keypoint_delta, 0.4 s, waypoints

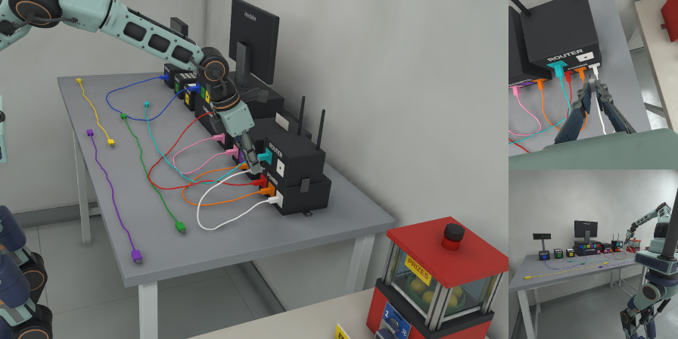R 43 551 1101, 40 90 18, 42 -1 -91, 12. Base. Camera 1547, 4 46 89, 100 -8 0

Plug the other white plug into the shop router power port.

R511505506507499488497499509
